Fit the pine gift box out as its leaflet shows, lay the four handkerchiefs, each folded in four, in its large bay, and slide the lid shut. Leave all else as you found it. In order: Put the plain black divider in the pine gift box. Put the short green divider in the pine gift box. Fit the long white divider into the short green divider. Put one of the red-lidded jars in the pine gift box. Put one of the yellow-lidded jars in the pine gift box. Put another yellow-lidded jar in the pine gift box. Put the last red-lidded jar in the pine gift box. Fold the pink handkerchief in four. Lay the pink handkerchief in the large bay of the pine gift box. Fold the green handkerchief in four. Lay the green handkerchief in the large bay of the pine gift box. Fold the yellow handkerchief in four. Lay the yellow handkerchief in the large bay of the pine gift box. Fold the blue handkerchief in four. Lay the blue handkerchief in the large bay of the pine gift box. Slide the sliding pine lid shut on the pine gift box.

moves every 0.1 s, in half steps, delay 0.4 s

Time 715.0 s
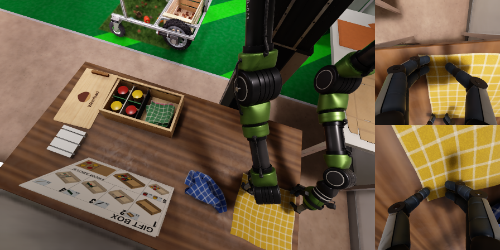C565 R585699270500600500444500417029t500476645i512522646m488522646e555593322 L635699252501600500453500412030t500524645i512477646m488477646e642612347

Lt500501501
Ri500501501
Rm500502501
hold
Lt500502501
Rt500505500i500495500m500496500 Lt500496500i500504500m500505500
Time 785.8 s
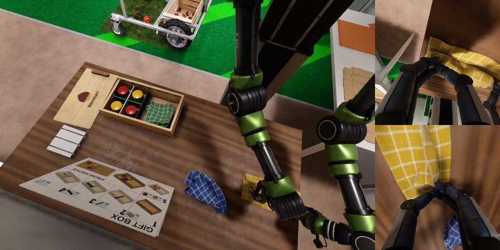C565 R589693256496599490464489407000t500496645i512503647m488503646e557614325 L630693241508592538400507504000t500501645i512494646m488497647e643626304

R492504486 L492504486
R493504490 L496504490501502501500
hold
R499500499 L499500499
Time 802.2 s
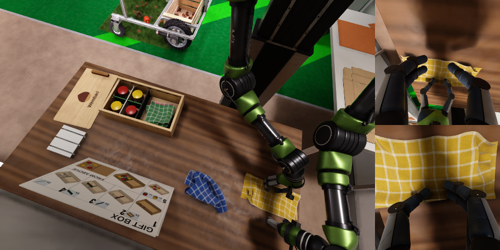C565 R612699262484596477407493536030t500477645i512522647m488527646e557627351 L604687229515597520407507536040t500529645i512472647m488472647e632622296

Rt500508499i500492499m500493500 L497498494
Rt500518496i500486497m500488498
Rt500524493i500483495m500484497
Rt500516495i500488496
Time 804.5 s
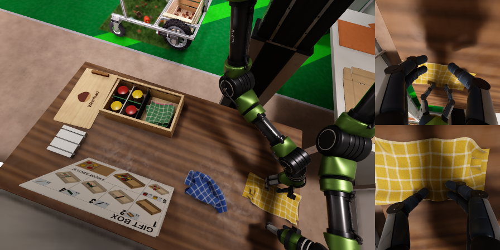C565 R612696262484596477407493536037t500472645i512525646m488527646e556627352 L603687225515597520407507536040t500529645i512472647m488472647e631619291

R503498500506502494500
R503496500509502492500
R503496500512502489500
R504496499514504486500
R506496500516504485500
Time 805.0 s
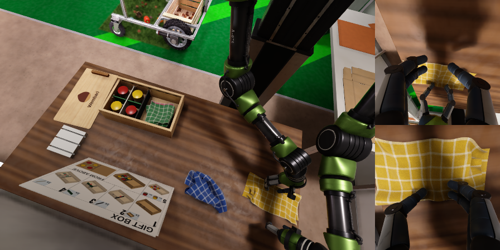C565 R612696262484596477407493536040t500471645i512527647m488528646e557627351 L603687225515597520407507536040t500529645i512472647m488472647e631619291

R504496499516504485500
R504498499516504488500
R504502499517504489500
R503506500516504490500
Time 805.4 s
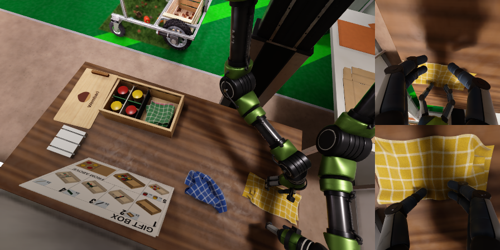C565 R613696261489598484407496537040t500471645i512527647m488528646e557627349 L603687225515597520407507536040t500529645i512472647m488472647e631619291

R500508500513504493500
R500508500
R499506501506502497500
hold
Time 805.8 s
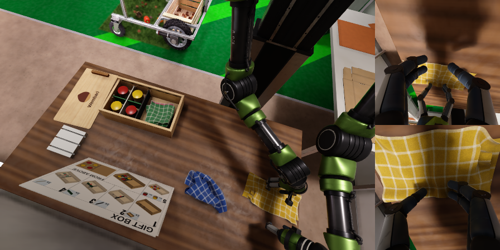C565 R614696261497600493408500539040t500471645i512527647m488528646e557625346 L603687225515597520407507536040t500529645i512472647m488472647e631619291

hold
hold
R501502504499498499500
R503506506
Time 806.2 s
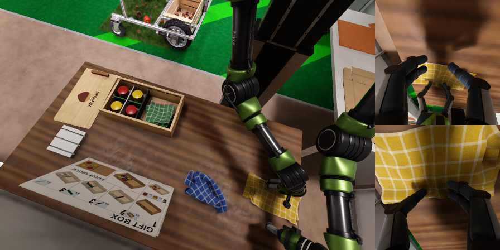C565 R615698261500600499409500541040t500471645i512527647m488528646e558624343 L603687225515597520407507536040t500529645i512472647m488472647e631619291

R501506507
R500504506499500499500
hold
hold
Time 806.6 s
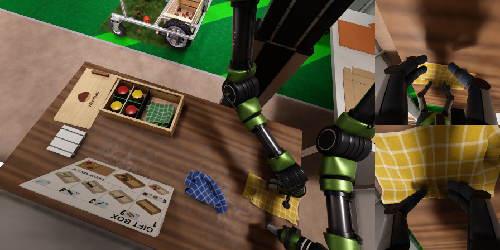C565 R615698261500600500409500541040t500471645i512527647m488528646e558624343 L603687225515597520407507536040t500529645i512472647m488472647e631619291

R499498501
hold
R499500501
R500504503
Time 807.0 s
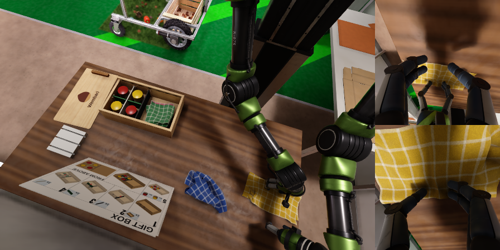C565 R615699262501600499409501540040t500471645i512527647m488528646e558624343 L603687225515597520407507536040t500529645i512472647m488472647e631619291

R500504503
R500506503
hold
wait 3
Rt500504500i500496500m500496500
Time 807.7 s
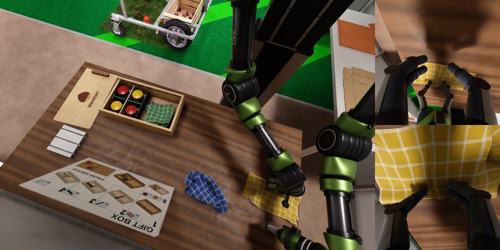C565 R615699261501600499409501540040t500471645i512528646m488528646e558624343 L603687225515597520407507536040t500529645i512472647m488472647e631619291

R498506504
Rt500504500
Rt500504500i500496500m500496500
Rt500504500i500496500
Rt500504501m500496501
Rt500504500i500496501
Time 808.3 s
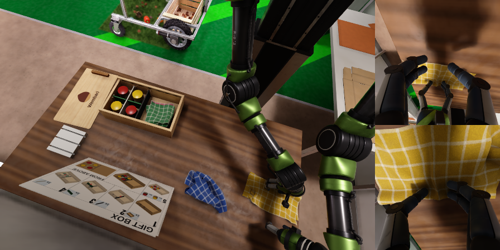C565 R615699261501600499409501540035t500474645i512526646m488526646e558624343 L603687225515597520407507536040t500529645i512472647m488472647e631619291

Rt500505500m500497501
Rt500506500i500496501m500496501
Rt500505500i500495500m500496500
Rt500505500i500495500m500495500
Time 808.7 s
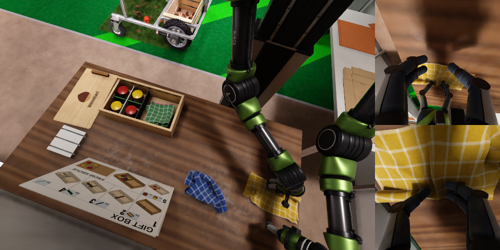C565 R615699261501600499409501540028t500478646i512522646m488523646e558624343 L603687225515597520407507536040t500529645i512472647m488472647e631619291

R500506503t500505500i500495500m500495500
Rt500505500i500495500
Rt500505500i500496500m500496500
Rt500505500i500496500m500496500
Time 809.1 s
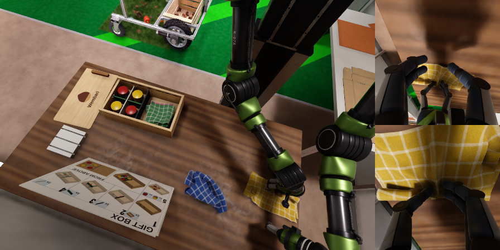C565 R615699261501600499409501540018t500484646i512518646m488519646e558624343 L603687225515597520407507536040t500529645i512472647m488472647e631619291

Rt500505500i500495500m500496500
Rt500505500m500496500
Rt500505500i500495500m500496500
Ri500495500m500496500
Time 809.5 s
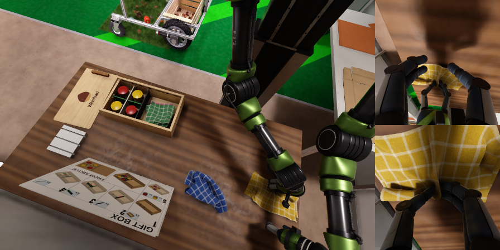C565 R615699261501600499409501540008t500489646i512513646m488514646e558624343 L603687225515597520407507536040t500529645i512472647m488472647e631619291

R496508504t500501499i500495500m500495500
Ri500494500
Ri500499499m500494499
R498506504t500502499m500494499
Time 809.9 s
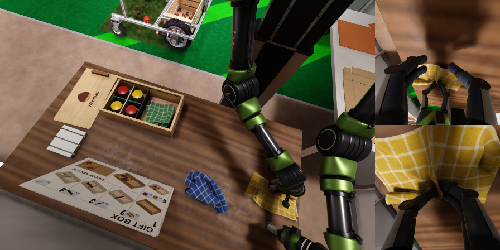C565 R615699261501600499409502540001t500492646i512510647m488511647e558624343 L603687225515597520407507536040t500529645i512472647m488472647e631619291

Rt500502499
Rt500510496i500492497m500494497
R498506504t500518491i500485494m500488494
Rt500524486i500479491m500483491
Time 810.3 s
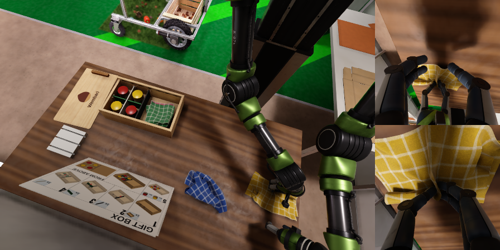C565 R615699261501600499409502540001t500490646i512508647m488509647e558624343 L603687225515597520407507536040t500529645i512472647m488472647e631619291

Ri500480491
hold
R498506504
hold
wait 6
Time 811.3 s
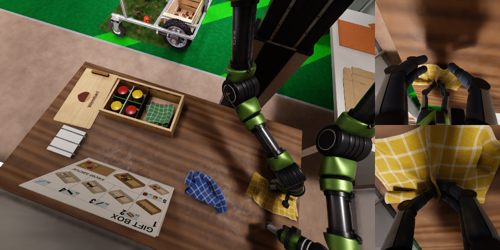C565 R615699261501600499409501540000t500492645i512508646m488508646e558624343 L603687225515597520407507536040t500529645i512472647m488472647e631619291

hold
R498504504497498500500
R498502504494498503500
R497498506489498505500
R497494506483498508500
R497492506480498508500
R498488504479498509500
R497486503479498509500
R500486503480496508500
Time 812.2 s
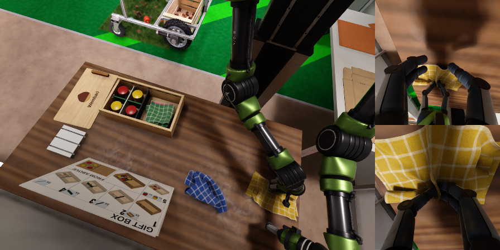C565 R615699261499600495408501540000t500492645i512508647m488508646e558625344 L603687225515597520407507536040t500529645i512472647m488472647e631619291

R500486503481496507500
R499490501486498505500
hold
hold
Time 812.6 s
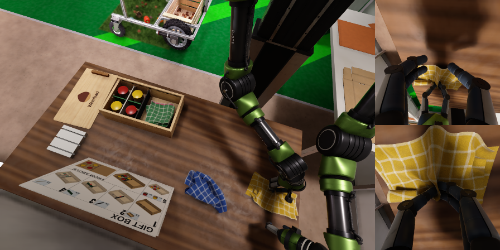C565 R614697261494598483408501538000t500492645i512507646m488508646e556627349 L603687225515597520407507536040t500529645i512472647m488472647e631619291

hold
hold
R498494504 L499494501
R498480504e500482500 L499480501e499480496
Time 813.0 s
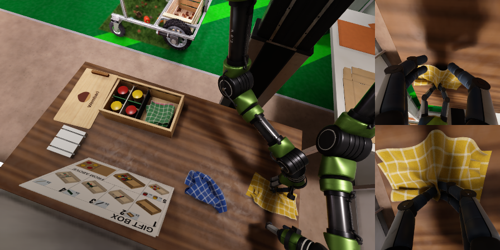C565 R614696261492597476407501537000t500492645i512507646m488508646e556628352 L603687225515597520407507536040t500529645i512472647m488472647e631619291

R500462503e500464500 L500462503e499462496
R500446503e501448499 L500444503e500448497
R500438503e501444499 L498436504e500444497
R500436503e500444500 L498436504e500442497
R499444501e500444497 L499444501e499442496
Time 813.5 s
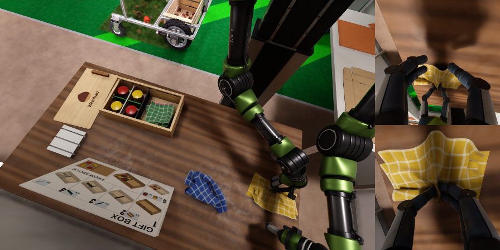C565 R614694261492597476407501537000t500492645i512507646m488508646e555627352 L603685225515597520407507536040t500529645i512472647m488472647e631618291

R499462501e502452496 L499462501e499448493
R499480501
hold
hold
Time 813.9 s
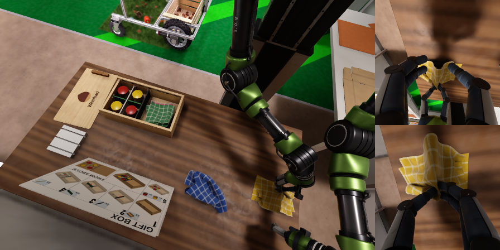C565 R615684261492597476407501537000t500492645i512507646m488508646e555619353 L603675225515597520407507536040t500529645i512472647m488472647e631610291

hold
hold
hold
hold
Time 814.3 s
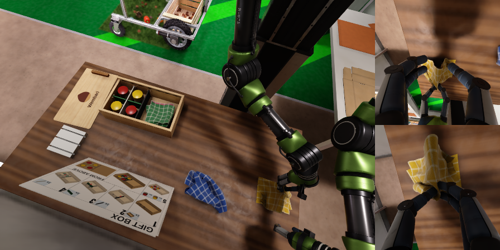C565 R615681261492597476407501537000t500492645i512507646m488508646e556613352 L603672225515597520407507536040t500529645i512472647m488472647e631604291

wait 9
L501500507501500501500t500504500i500496500m500496500
L503502511
L505506523504498502500m500496500
L509512533506496503500
L512516544507496504500
L514520550508496506500
L514522550508496506500
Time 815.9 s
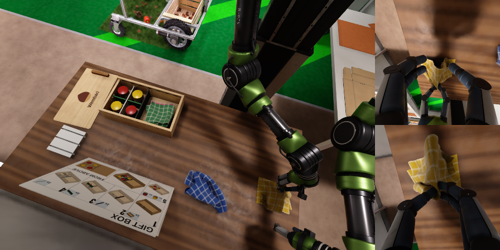C565 R615681261492597476407501537000t500492645i512507646m488508646e556613352 L603672225514597521407506536045t500532645i512470647m488470647e631604291

L513524546507496504500
L510524537
L508524531
L506524527
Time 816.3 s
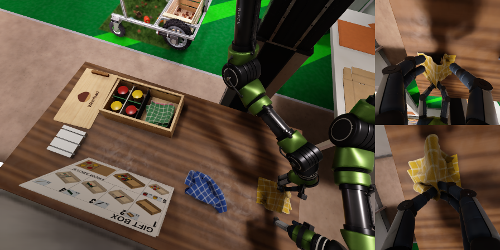C565 R615681261492597476407501537000t500492645i512507646m488508646e556613352 L605675231512596524406503534047t500533645i512469647m488468647e633607295

L506524524
L506524524
L506524524
L505520523
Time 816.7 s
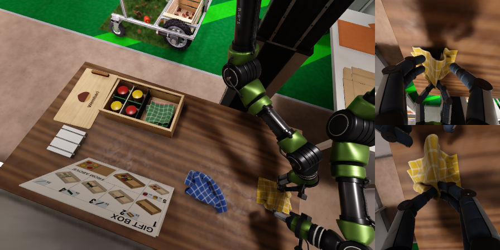C565 R615681261492597476407501537000t500492645i512507646m488508646e556613352 L607679238509596528405500532047t500533645i512469647m488468647e635609300

L504518518
L502512514
L501508510
hold
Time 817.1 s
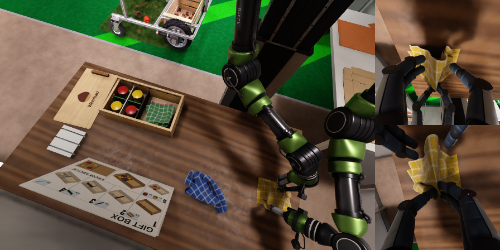C565 R614681261492597476407501537000t500492645i512507646m488508646e556613352 L608683241509596528405500532047t500533645i512469647m488468647e636610303

L500500506
hold
hold
hold
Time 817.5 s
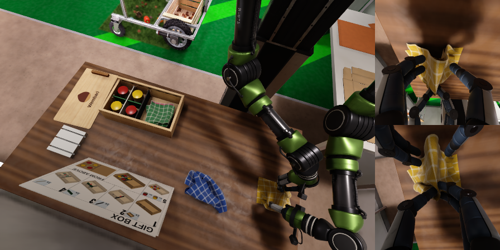C565 R615681261492597476407501537000t500492645i512507646m488508646e556613352 L609686244509596528405500532047t500533645i512469647m488468647e636611305

Lt500496500i500505500m500504500
Lt500495500i500506500m500505500
Lm500505500
Lt500495500i500506500m500505500
Lt500495500i500506500m500505500
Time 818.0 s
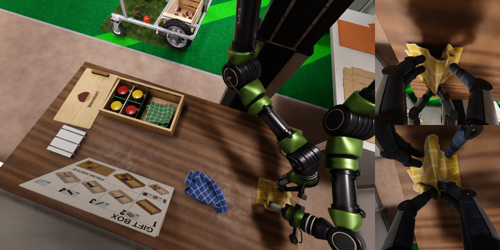C565 R615681261492597476407501537000t500492645i512507646m488508646e556613352 L609686244509596528405500532047t500533645i512469647m488468647e636611305

Li500506500m500505500
Lt500495500i500506500m500505500
Lt500496500i500506500m500505500
Lt500496500i500506499m500505500
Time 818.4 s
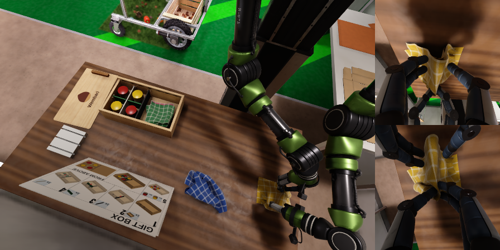C565 R615681261492597476407501537000t500492645i512507646m488508646e556613352 L609686244509596528405500532037t500528645i512475647m488473647e636611305

Lt500496500i500506499m500505500
Lt500496500i500506500m500505500
Lt500496500m500505500
Lt500496500i500504500m500505500
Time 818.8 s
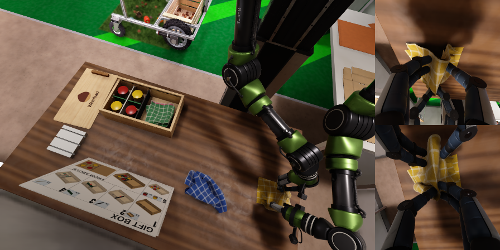C565 R615681261492597476407501537000t500492645i512507646m488508646e556613352 L609686244509596528405500532025t500522645i512482647m488479647e636611305

Lt500496500i500505500m500505500
Lt500496500i500505500m500505500
Lt500496500i500505500m500505500
Lt500495500i500506500m500505500
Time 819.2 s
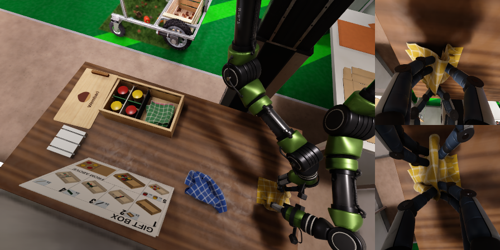C565 R615681261492597476407501537000t500492645i512507646m488508646e556613352 L609686244509596528405500532014t500517645i512488647m488485647e636611305

Lt500495500i500506500m500505500
Lt500495500i500506500m500506500
Lt500494500i500505499m500506500
Lt500498499m500507499
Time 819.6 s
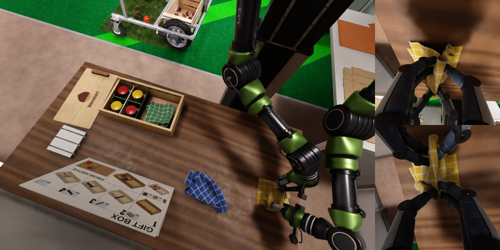C565 R615681261492597476407501537000t500492645i512507646m488508646e556613352 L609686244509596528405500532005t500513645i512493647m488490647e636611305

Lt500492496i500509496m500507497
Lt500482491i500515492m500514493
Lt500474487i500521489m500519490
Lt500473485i500523488m500520489
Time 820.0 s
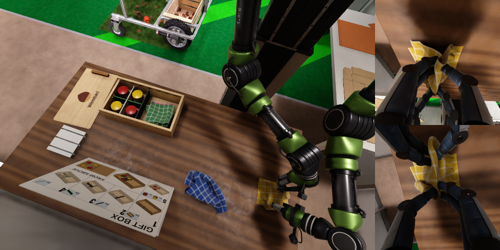C565 R614681261492597476407501537000t500492645i512507646m488508646e556613352 L609686244509596528405500532000t500511647i512495649m488493648e636611305

hold
Li500523488
hold
hold
R498494504 L499494501
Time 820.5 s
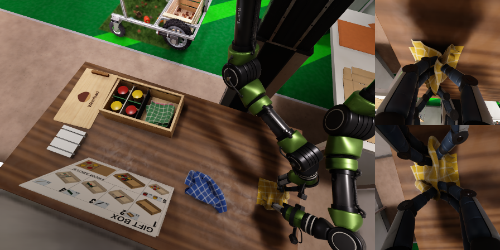C565 R614681261492597476407501537000t500492645i512507646m488508646e556613352 L609686244509596528405500532000t500511646i512495648m488496647e636611305

R498480504e500482500 L499482501e499480496
R498462504e500464500 L499462501e499462496
R500444503e500448500 L499444501e499448496
R500436503e500446500 L499434501e500444497
R500436503e500446500 L499436501e500444497
R498442504e500446500 L499442501e500444497
R498454504e500444497 L500456503e499444493
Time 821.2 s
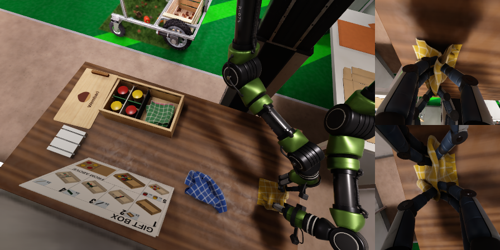C565 R614678261492597476407501537000t500492645i512507647m488508646e555611352 L609684244509596528405500532000t500510646i512495648m488496647e636609306

Re500460497 L499472501e499458493
hold
hold
hold
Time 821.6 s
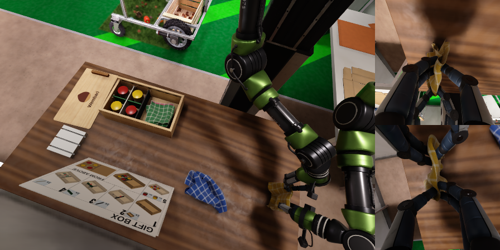C565 R614668261492597476407501537000t500492645i512507647m488508646e555602353 L609673244509596528405500532000t500510646i512495648m488496647e636600306

hold
L498498504
hold
hold
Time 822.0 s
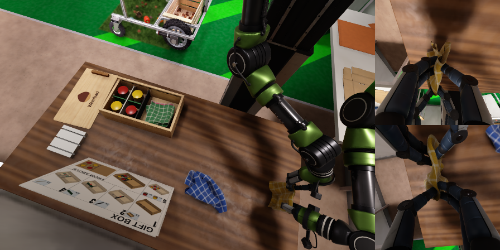C565 R614665261492597476407501537000t500492645i512507647m488508646e556597352 L609670244509596528405500532000t500510646i512495648m488496647e636595305

L499498501
R499496501 L499496501
R499492501 L499492501
R498486504500498500500 L497486503
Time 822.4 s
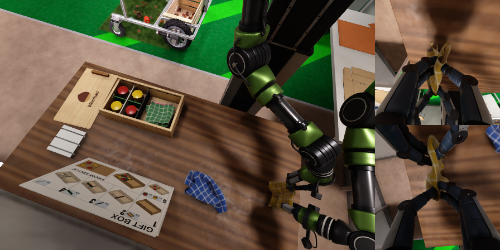C565 R614665261492597476407501537000t500492645i512507647m488508646e556597352 L609670244509596528405500532000t500510646i512495648m488496647e636595305

R497478506499496501500 L497478506
R496470507 L494468508
R496462510499494501500 L493458510
R494456511500494500500 L490452512
